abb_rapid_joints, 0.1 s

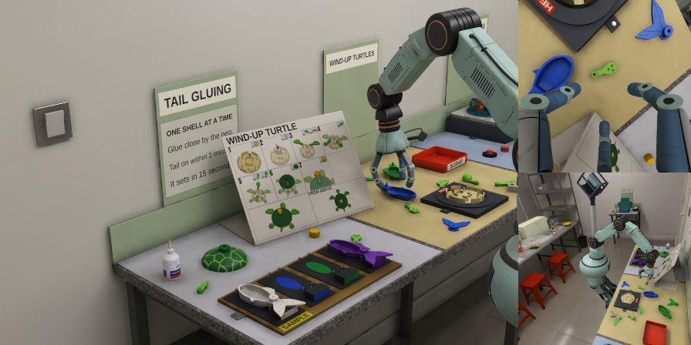R joints 35 43 85 -1 57 -125, 407 -326 90, -19 3 -98, 0 100 3, 77, tips 0 -47 147, 40 23 147, -40 23 147. Torso joints 285. Base. Camera -163 1538 823, 45 -82 -34, -88 -47 -3
MoveAbsJ [35.1,42.8,84.9,-1.1,56.5,-124.5], vmax, fine, tool0;
g_MoveTo 77.3;
Set_thumb [0.0,-47.3,146.5];
Set_index [40.2,23.1,147.1];
Set_middle [-40.2,22.9,146.8];
Set_torso [284.9];
Set_base [0.0,0.0,0.0];

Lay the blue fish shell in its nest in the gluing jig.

MoveAbsJ [38.7,49.9,71.7,-2.1,67.3,-133.5], vmax, fine, tool0;
g_MoveTo 80.5;
Set_thumb [0.0,-48.2,146.6];
Set_index [42.0,23.9,147.1];
Set_middle [-42.0,23.8,146.9];
